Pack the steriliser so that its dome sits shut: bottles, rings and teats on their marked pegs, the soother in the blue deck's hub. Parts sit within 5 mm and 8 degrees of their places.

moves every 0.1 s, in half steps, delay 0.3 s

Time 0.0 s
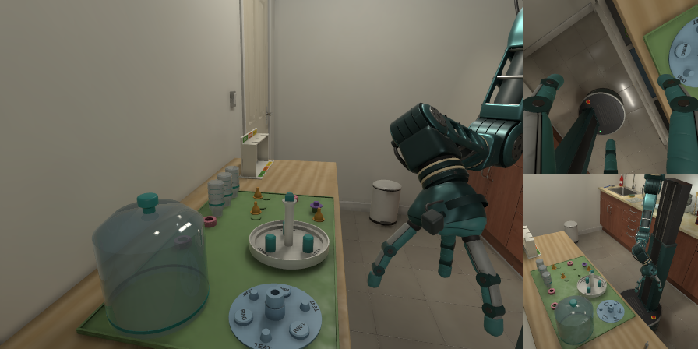C517 R563574342493599486468511594148t500416653i573542653m427542653e618531398

hold
B504500504
B516500513
B530501526
B543501538
R490504503 B553502545
B558503549
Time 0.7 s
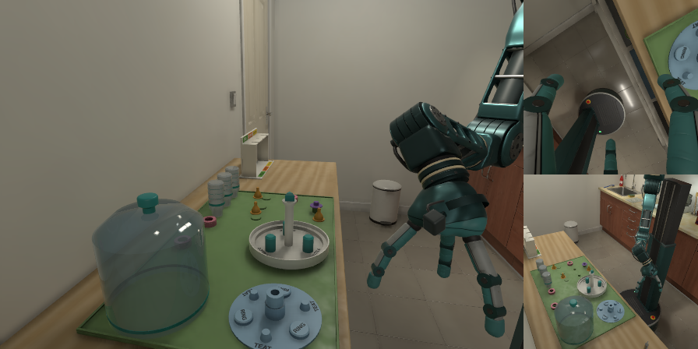C517 R561573340493599486464511593148t500416653i573542653m427542653e613531399

B557503549
B552502543
B542502535
B530501527
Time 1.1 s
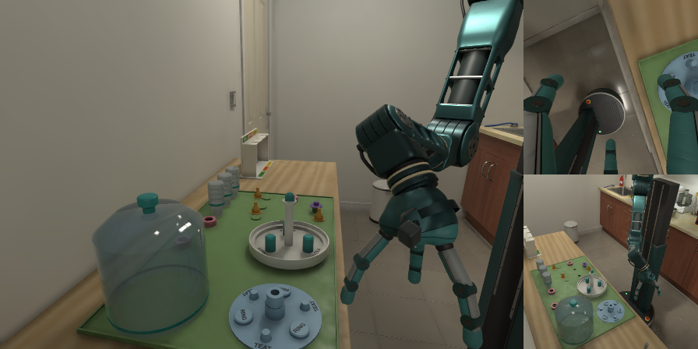C517 R547574334496599485451511587148t500416653i573542653m427542653e592531400

B515501513
R504498501
hold
hold
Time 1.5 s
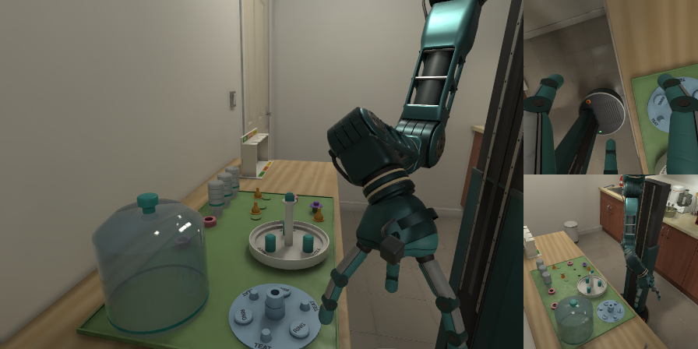C517 R541574329497599485444511582148t500416653i573542653m427542653e580531399

hold
hold
B500500500
E490500
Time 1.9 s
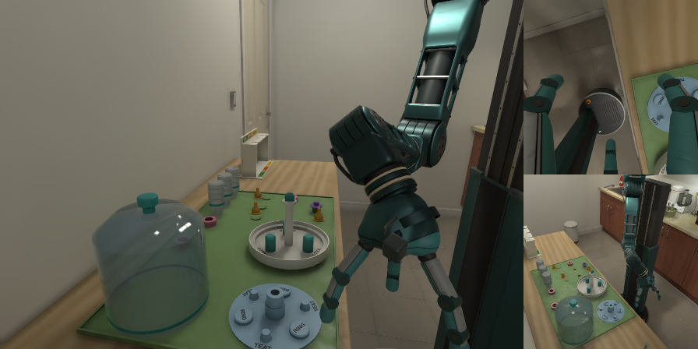C517 R542574330496599484444511582148t500416653i573542653m427542653e579531399

E465501
E434502
E413503
E412503
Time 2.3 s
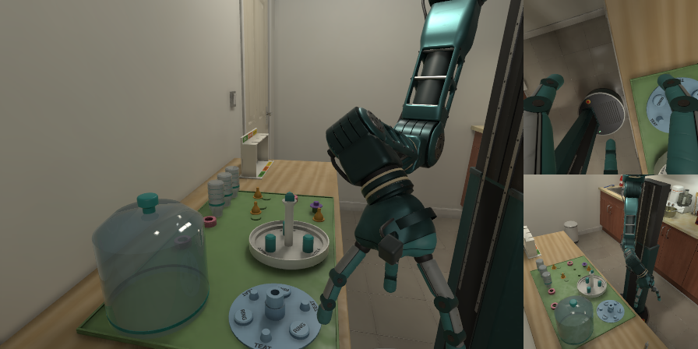C517 R541574330497599484444511582148t500416653i573542653m427542653e580531399

E435502
hold
hold
hold
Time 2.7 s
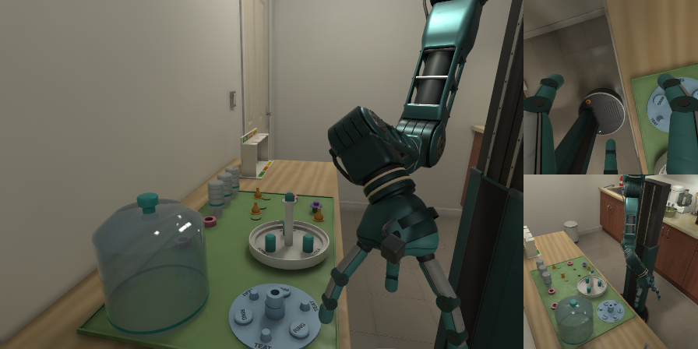C517 R541574330497599484444511582148t500416653i573542653m427542653e580531399

hold
hold
hold
R498498502
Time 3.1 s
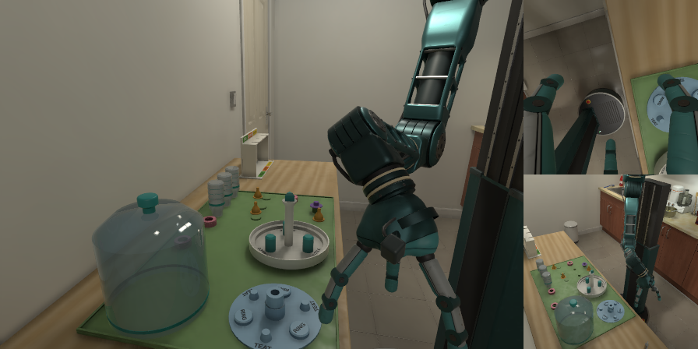C517 R542574330497599484444511582148t500416653i573542653m427542653e580531399

R491492513498502502500t500506500i495497500m505497500
R480486526497506506500t500512500i490494500m510494500
R464484545493510511500t500511500i490494500m510494500
R449484562491514515500t500509500i491495500m509495500
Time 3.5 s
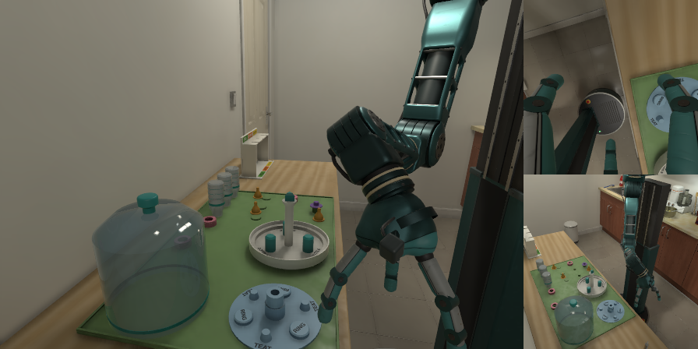C517 R541573330497599484444511582148t500416653i573542653m427542653e580531399

R440486575491518517500t500506500i491495500m509495500
R436488580492520519500t500505500i491495500m509495500
R434490580492520521500t500505500i491495500m509495500
R432490580492522521500t500507500i491495500m509495500
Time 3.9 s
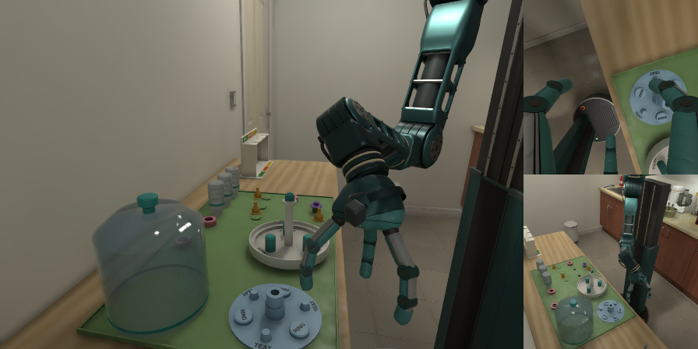C517 R530570343484596479452511587121t500431653i559534653m441534653e583534408

R434492580494526519500t500508500i491495500m509495500
R434492580493528517500t500508500i490494500m510494500
R437492582491528517500t500508500i490494500m510494500
R439492583491530515500t500508500i496498500m504498500
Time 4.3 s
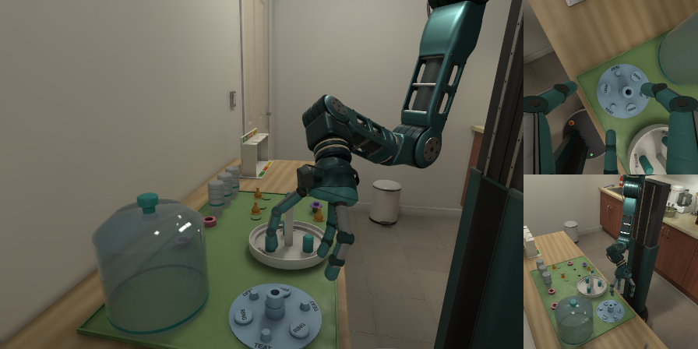C517 R517568359469592477464511593102t500437653i550529653m450529653e586535414

R439492583493530511500t500508500i496497500m504497500
R441492585495532506500t500508500
R443492587494534504500t500502499i496498499m504498499
R447492587496534502500t500509499i486492497m514492497
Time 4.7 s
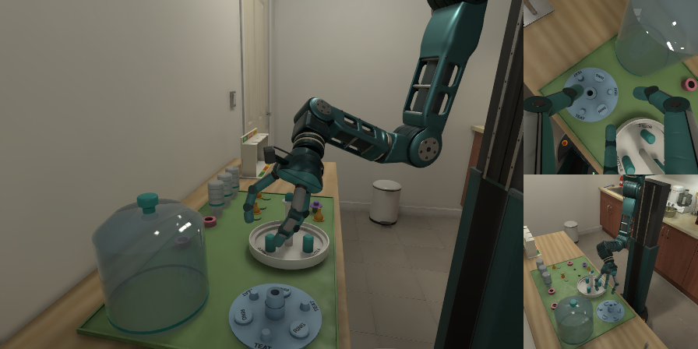C517 R503566377454586479484515598081t500447653i540523653m460523653e589536419

R449490589498532500500t500504500i499500500m501500500
R451490590498532500500t500509499i493496499m507496499
R452490592500534498500t500500501i506504501m494504501
R455492592502534498500t500499500
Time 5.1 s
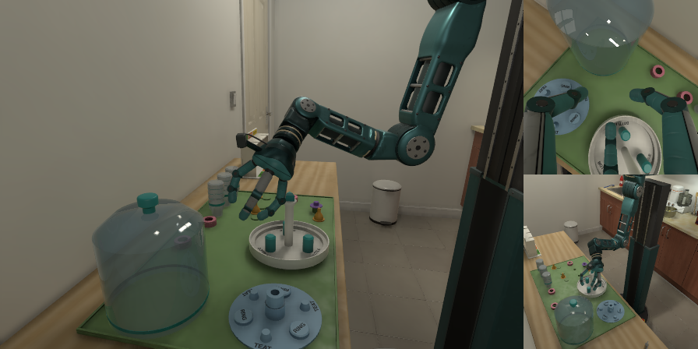C517 R489563399448585489510519598061t500457652i531518651m469518651e585535422

R458492594504532498500
R462492594506530498500
R464490595508528499500
R464490597508526499500
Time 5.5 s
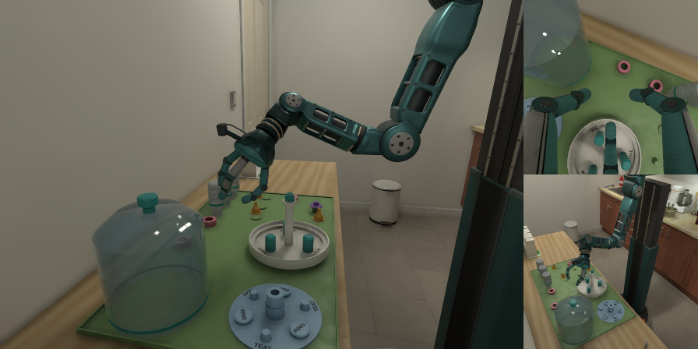C517 R480562418448585501532519593067t500457653i536521652m464521652e580534425

R464492597508526499500
R464492597508524501500
R466494595508520503500
R468496593508518503500
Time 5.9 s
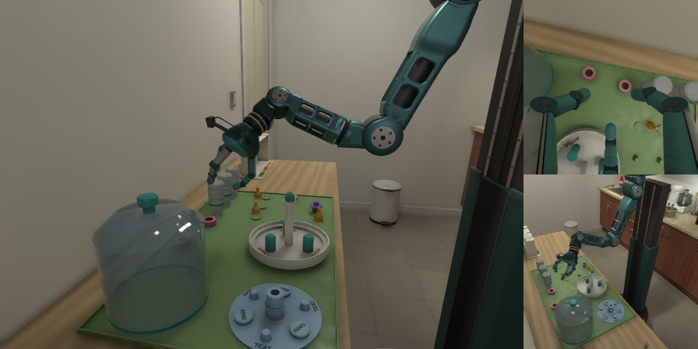C517 R473560439451586515551514585070t500457652i537522652m463522652e572531429

R471500581506516503500
R477502566504512504500
R485506541504508504500
R492506521
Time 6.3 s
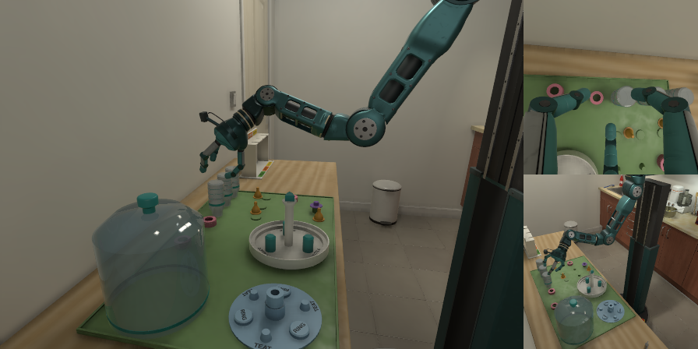C517 R465559461453584528563510577070t500457652i537522652m463522652e565527435

R499504508
R500502502
hold
hold
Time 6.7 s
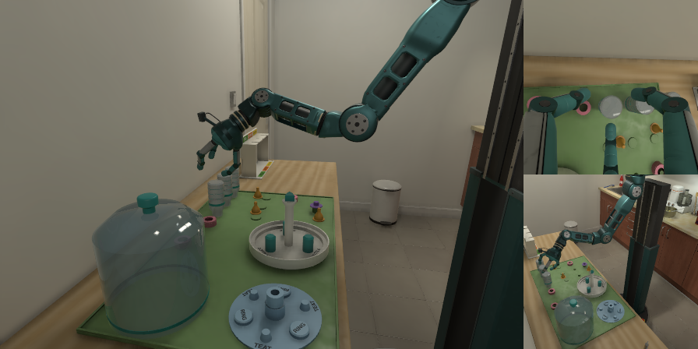C517 R462560469453582532566510574070t500457652i537522652m463522652e562525439

hold
R500512504498500496500
R503524508493500491500
R503532512489502483500
R501538514486502479500
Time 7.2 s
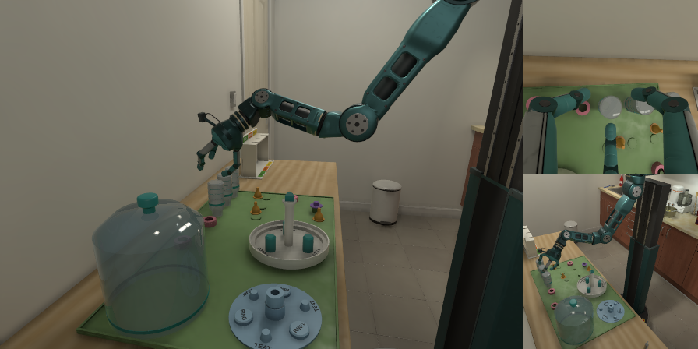C517 R462560469452582532566510574070t500457652i537522652m463522652e562525439

R501548512484500477500
R501552510486500479500t500502500i498499500m502499500
R502548506491500487500t500505500i496498500m504498500
R502538502
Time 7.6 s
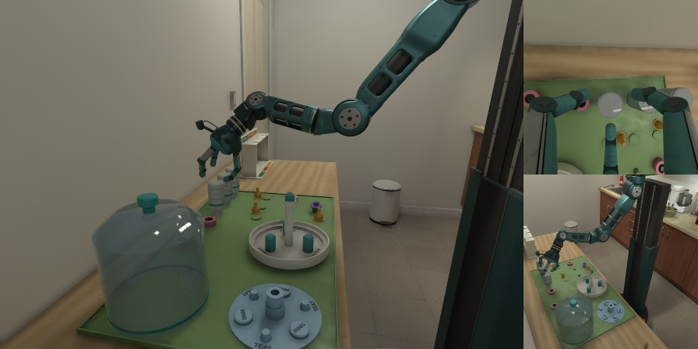C517 R463569471464590524568508573070t500457652i537522652m463522652e555519444

R502526500t500505500i496498500m504498500
R500514498t500505500i496498500m504498500
Rt500505500i496498500m504498500
Rt500505500i496498500m504498500
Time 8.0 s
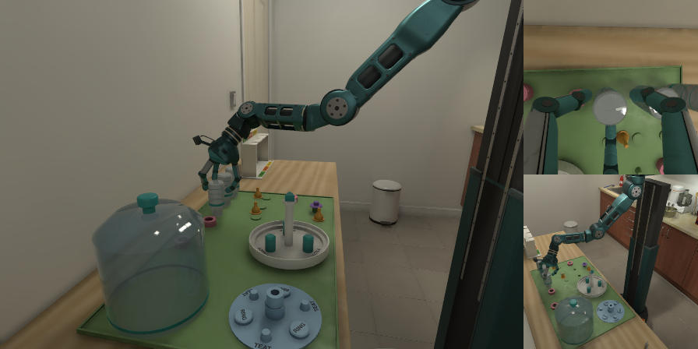C517 R464578472472594519569506572063t500461652i535520652m465520652e551516446

Rt500505500i496498500m504498500
Rt500505500i496498500m504498500
Rt500502499i497498499m503498499
Rt500505498i492496497m507496497
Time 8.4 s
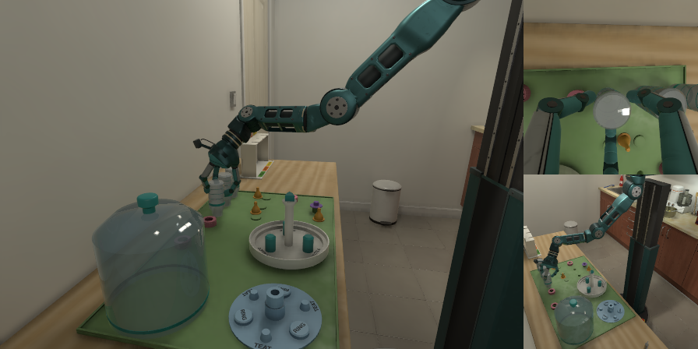C517 R464580472472594519569506572053t500466652i531518652m469518652e551516446

R500498500t500508497i488493496m512493496
R500484500i489494496m511494496
R500466500
R508446497500500504500
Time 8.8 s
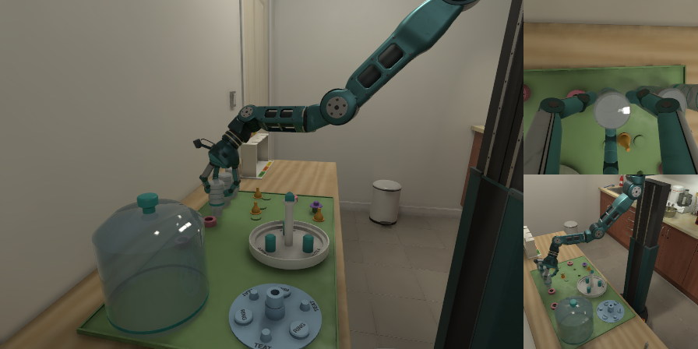C517 R464580472472594519569506572050t500468652i529517652m471517652e551516446

R517430493501498508500
R545434480501498510500
R572446468501498512500
R591466458499498512500
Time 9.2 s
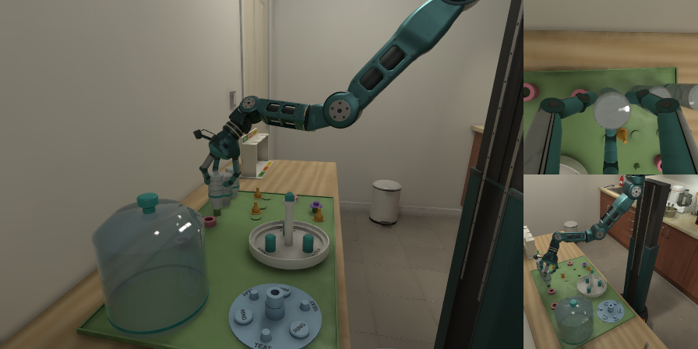C517 R465571472470593519568507573049t500468652i529517652m471517652e553517445

R597482456499498512500
R597496456499498508500
R596502454499498506500
R595506456498498504500
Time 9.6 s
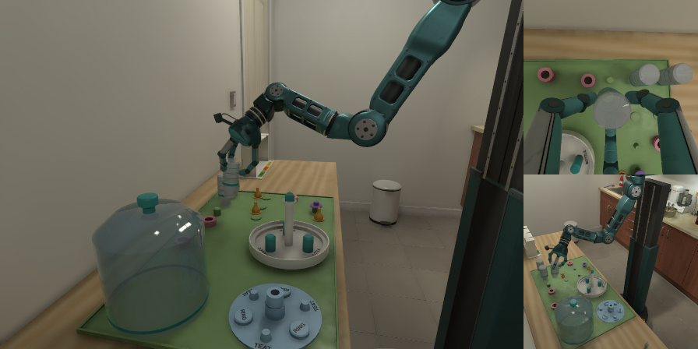C517 R483560463460590519566514574049t500468652i529517652m471517652e574531437

R595510456496498500500
R595512454496498496500
R592512450498498494500
R590512446498498494500
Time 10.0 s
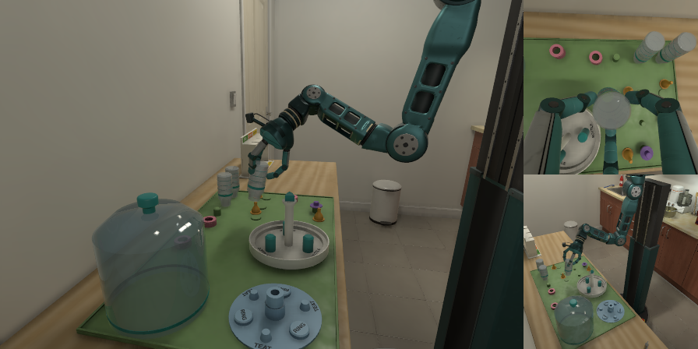C517 R501561454456588517564517575049t500468652i529517652m471517652e589536429

R585512441497498492500
R577512431497498490500
R566510422497498488500
R541510412499500488500
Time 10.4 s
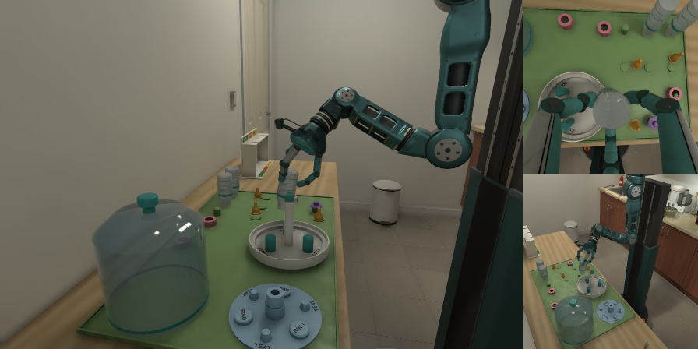C517 R521563443459590515564517575049t500468652i529517652m471517652e608537419

R514508406501500488500
R489506419503500488500
R473502436503500490500
R472500458501500494500
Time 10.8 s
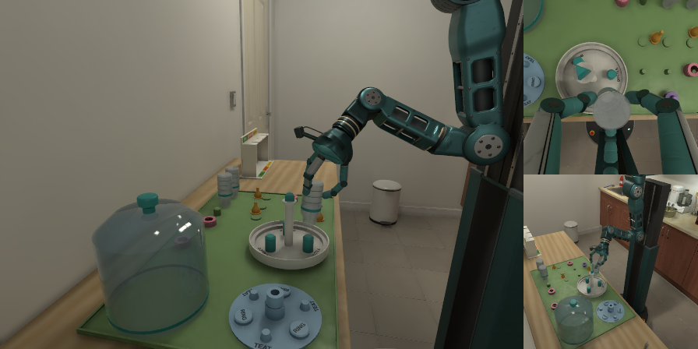C517 R533565425467593514565512575049t500468652i529517652m471517652e624534416

R482500475
R493500489500500500500
R500498498500500500500
R502498500
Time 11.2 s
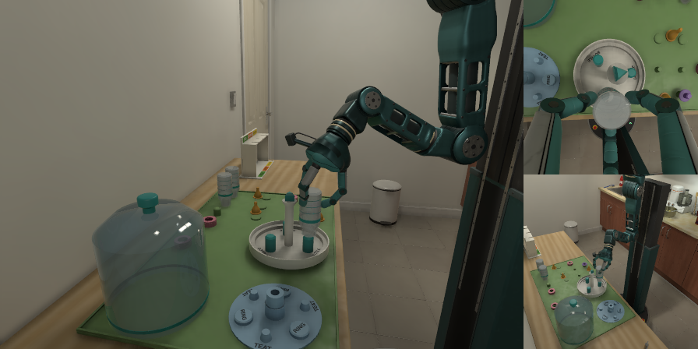C517 R529566413473595516565506576049t500468652i529517652m471517652e618536424

hold
Rt500508497i491494497m509493497
Ri491494497m509493497
Ri491494497m509493496
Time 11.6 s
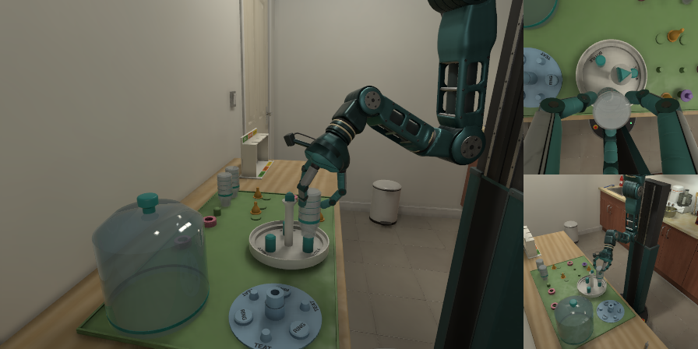C517 R529566412473595516565506575049t500468652i529517652m471517652e616536424

Ri491494497m510493497
R502502502i491494497m510493497
R500514502i491493497m509493497
R500528502498500500500i491493497m509493497
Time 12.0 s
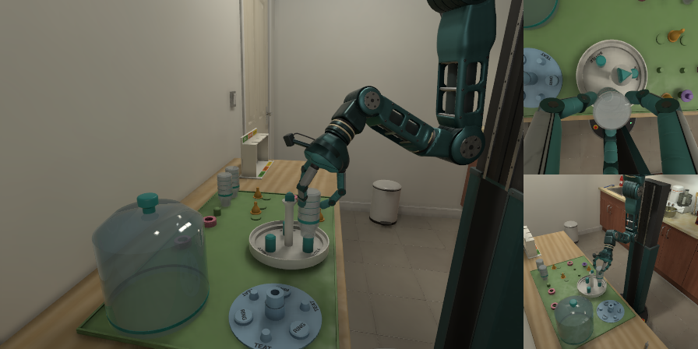C517 R528566412473595516565506575049t500468652i529517652m471517652e616536424

R500534502i491493497m510493496
R502536502i491493497m510493496
R502532500i491493497m510493496
R500524500i491493497m509493497
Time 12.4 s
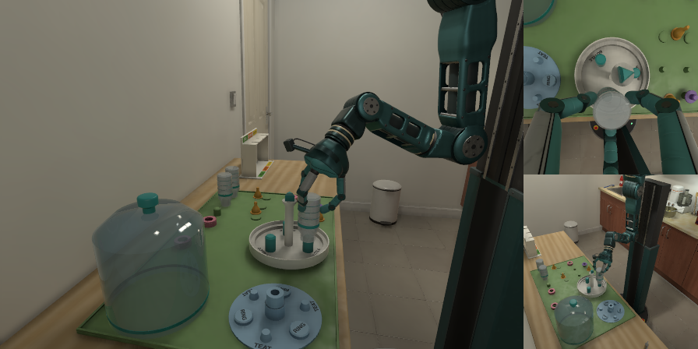C517 R528570412473595515565506575049t500468652i529517652m471517652e618536424

R500516500i491493497m509493497
R500508500i491493497m509493497
R500504500i491493497m509493497
Ri491493497m509493496
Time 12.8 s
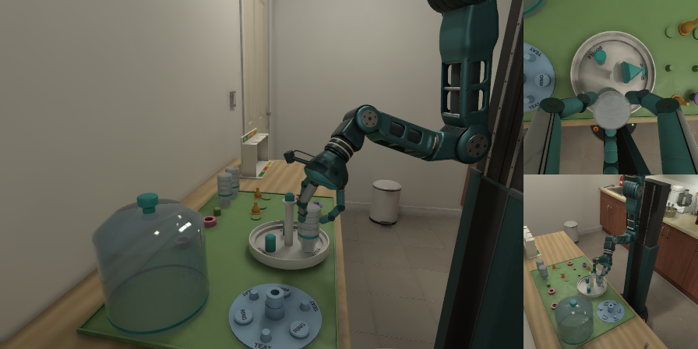C517 R529577412473595515565507575049t500468652i529517652m471517652e620536424

R500500500i491493497m509493496
Ri491493497m509493497
Rt500506499i493495498m507494498
R500502500t500502499i498498499m502498499
Rt500499500i501500500m499500500
Rt500499500i501501500
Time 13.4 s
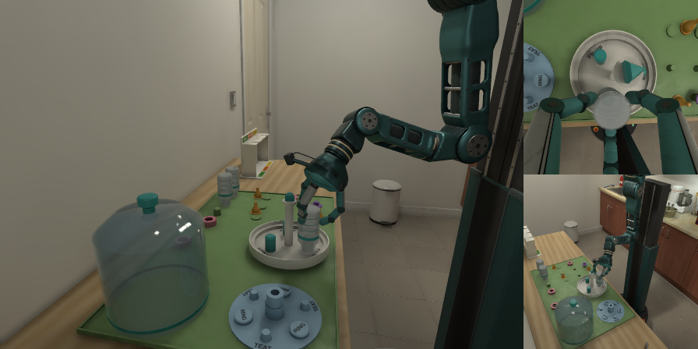C517 R529577412473595515565507575049t500468652i529517652m471517652e620536424

Rt500498500i501501500m498501500
Rt500498500i502501500m498501500
Rt500494500i505503500m495503500
Rt500494500
R500500500m496502500
R500498500
R500484500
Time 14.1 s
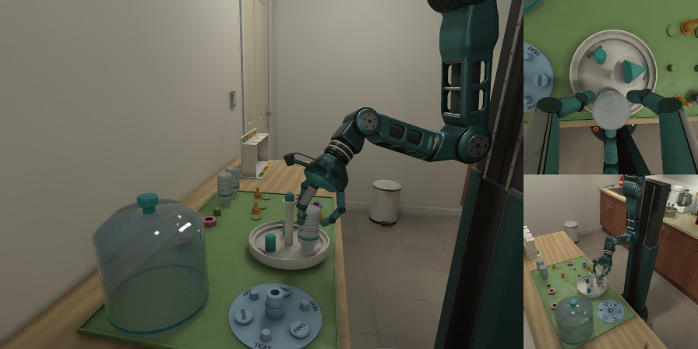C517 R529577412473595515565507575057t500464652i532518652m468518652e620536424

R498466500
R496446504496502504500
R493432513493506509500t500497500i502501500m498501500
R479430534489510515500
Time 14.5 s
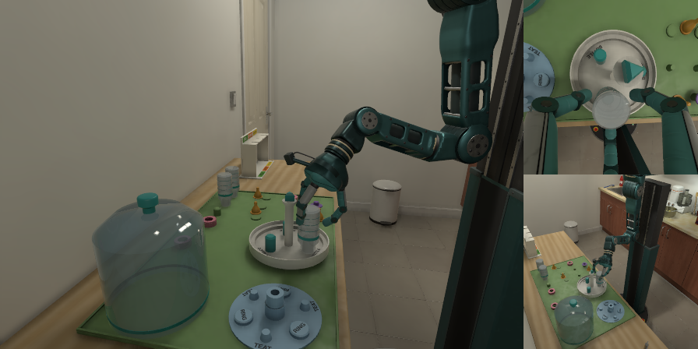C517 R529575412473595515565507576065t500459652i535520652m465520652e620536424

R462436555488514519500
R452452570488516521500
R444468579488520521500
R441480583490524519500
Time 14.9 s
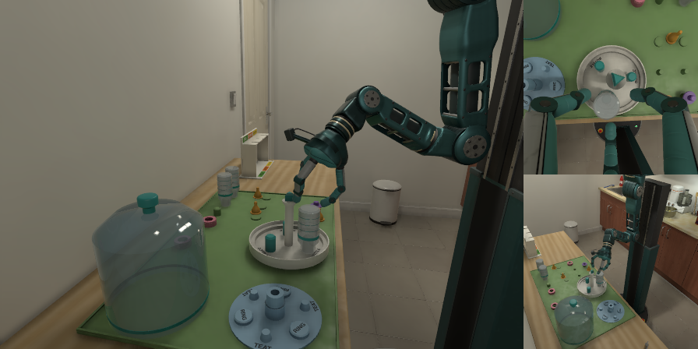C517 R526562416467594512568515572068t500457652i536521652m463521652e618536422

R441486583491526517500
R443492583491528513500
R443496583491530511500
R441498583493532509500
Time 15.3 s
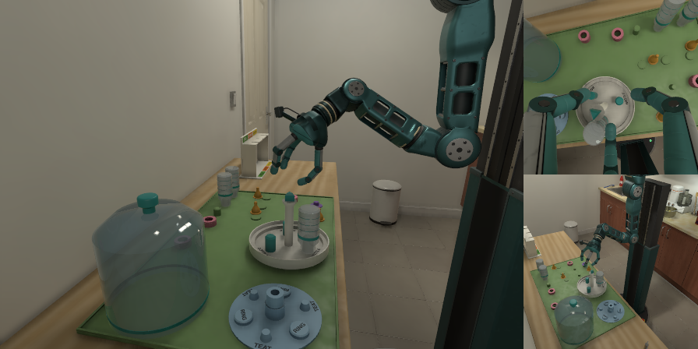C517 R514554432454588509574532559069t500457652i537521652m463521652e611537419

R439498583497534506500
R439498581498534504500
R439498581500532502500
R441498581502530502500
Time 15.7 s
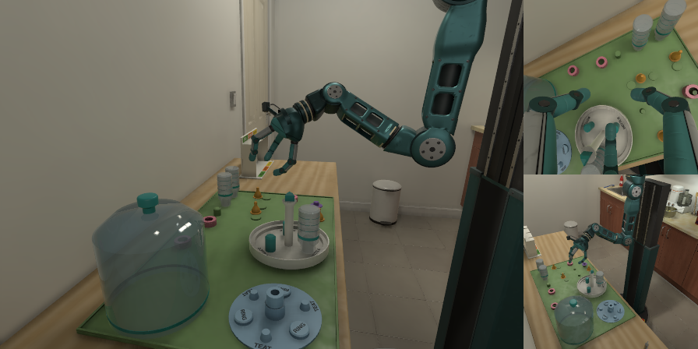C517 R500553453450585515583543536069t500457652i537521652m463521652e596537425

R441498581504528502500
R440500579508524501500
R440498577508522501500
R449498566508518501500
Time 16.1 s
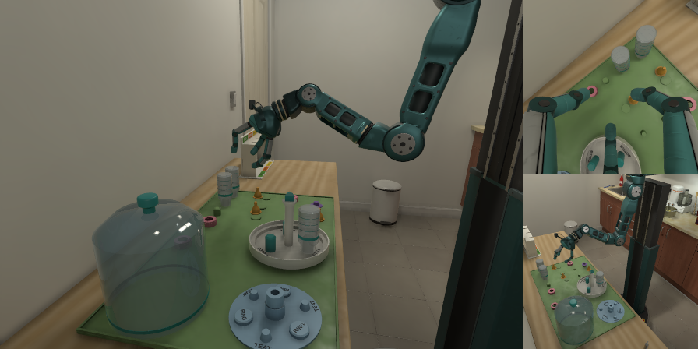C517 R488552470453584525588544518069t500457652i537521652m463521652e586535431

R460498553506512500500
R475500534504508500500
R486500519
R495500506502502502500
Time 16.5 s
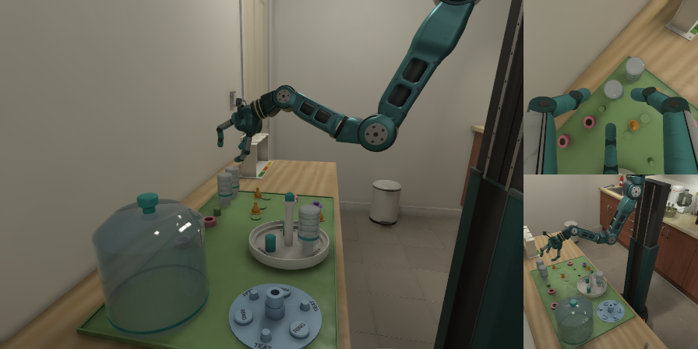C517 R475552488458583537590544505069t500457652i537521652m463521652e571529439

hold
hold
hold
R500502500
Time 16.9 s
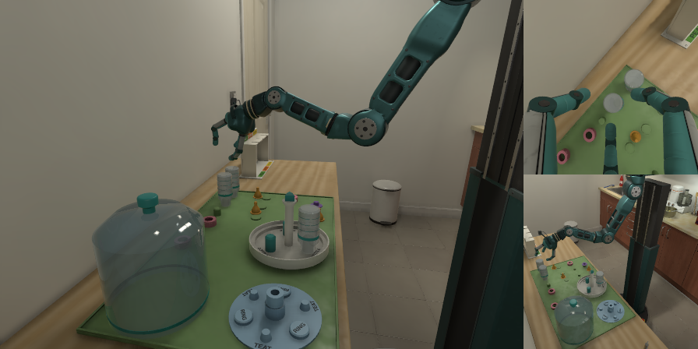C517 R472552493458582540590544503069t500457652i537521652m463521652e569528440

R500510500e500510500
R500526500e498526500
R500540500e500538500
R500542500e500540500
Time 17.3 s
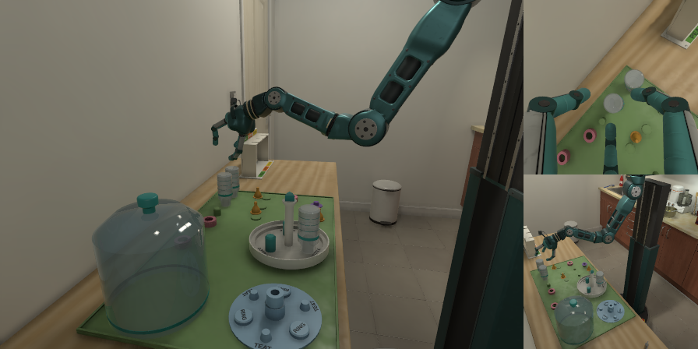C517 R472553492458582540590544503069t500457652i537521652m463521652e569529440

R500534500e498538500
R500520500e498526500
hold
hold
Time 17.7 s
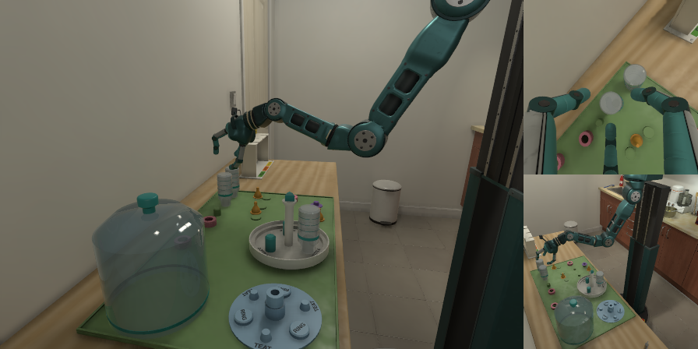C517 R472561492458582540590544503069t500457652i537521652m463521652e569535440

hold
hold
R494510500496500494500
R488520501491500491500
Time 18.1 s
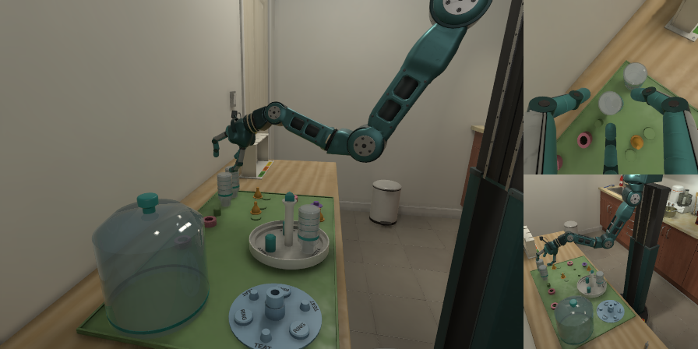C517 R472562492458582540590544503069t500457652i537521652m463521652e569539440

R484528501487500485500
R484534501482500481500
R486540501480500480500
R488546501482500481500t500502500i498499500m502499500
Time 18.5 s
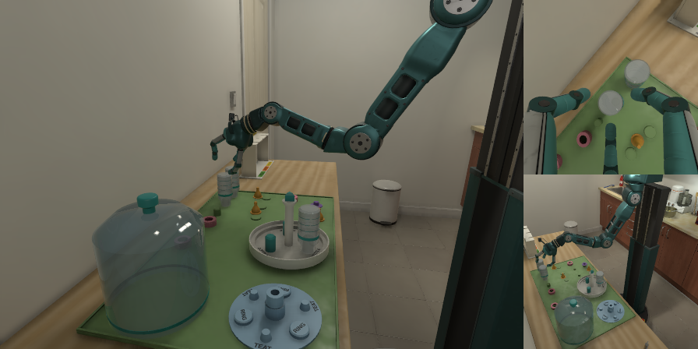C517 R470566492464587535592538500069t500457652i537521652m463521652e565536442

R494544500491500489500t500504500i496498500m504498500
R498538500
R500526498t500504500i496498500m504498500
R500514498t500504500i496498500m504498500
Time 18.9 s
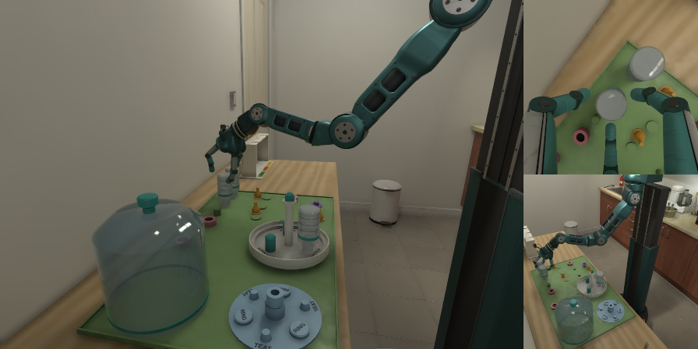C517 R468576493476594524597526496066t500458652i536521652m464521652e557530446

Rt500504500i496498500m504498500
Rt500504500i496498500m504498500
R500500502t500504500i496498500m504498500
Rt500504500i496498500m504498500
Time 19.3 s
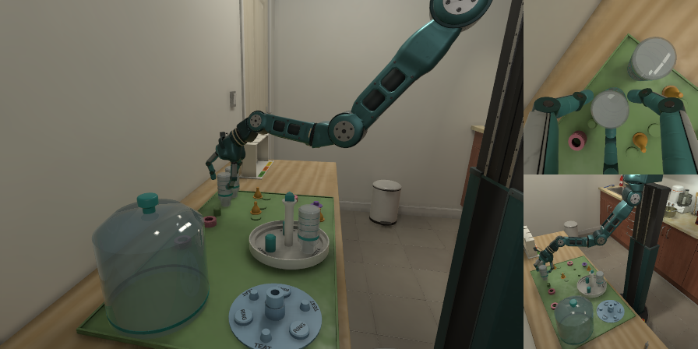C517 R468580492476594524596526496057t500463652i532518652m468518652e557530446

Rt500501500i499500500m499500500
Rt500502499i497498499m503498499
Rt500505498i492495497m508495497
Rt500508497i489494496m512493496
Rt500508498
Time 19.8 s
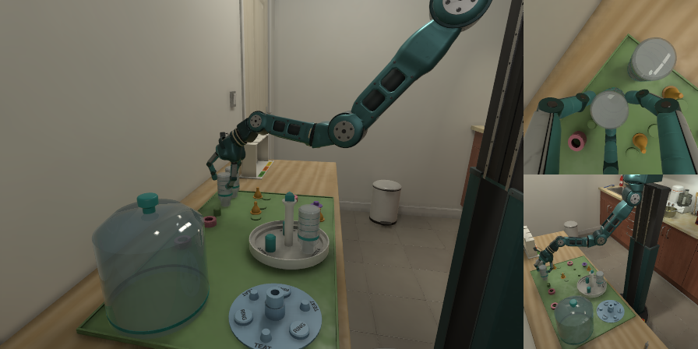C517 R468580492475594524596526496051t500466652i529517652m471517652e557530446

Rm510494497
hold
R500496500
R500482500
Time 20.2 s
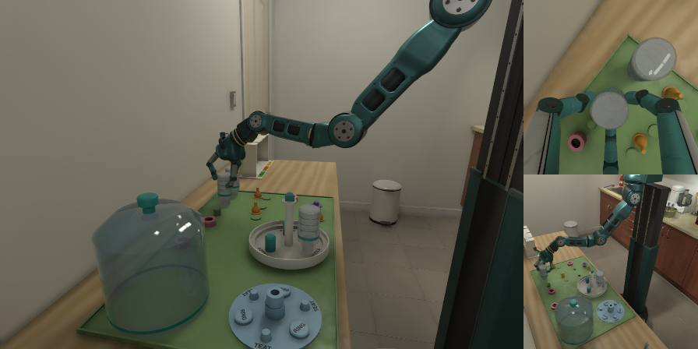C517 R468580492475594524596526496048t500467651i528516652m472516652e557530446

R502466496
R510458481500496506500
R519454462499494512500
R533458437501490516500
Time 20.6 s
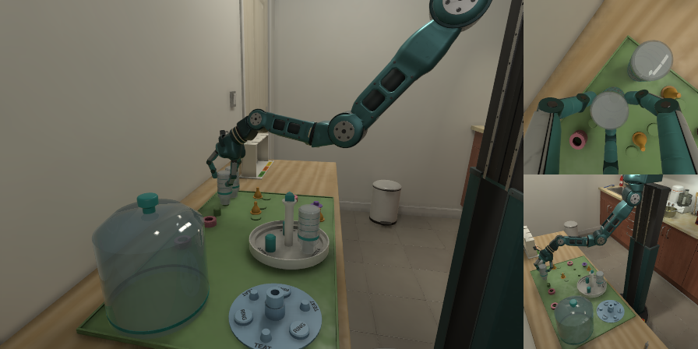C517 R468577492475594524596526496048t500467652i528516652m472516652e557530446

R541466418502486520500
R547472410502484520500
R547474408500482520500
R545476408499480516500
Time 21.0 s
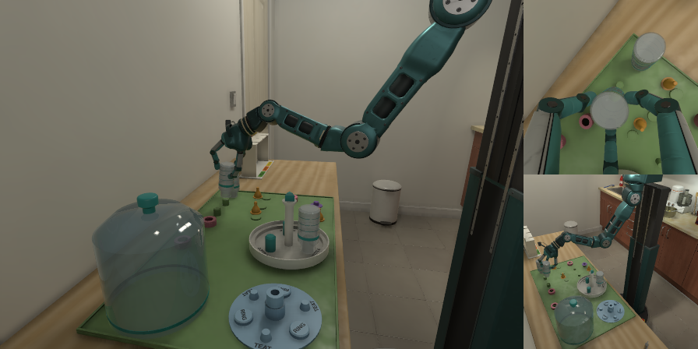C517 R473568482465591523593536502048t500467652i528516652m472516652e565536441

R545478408501478510500
R545478408500478504500
R545478410500478498500
R543478408500478494500
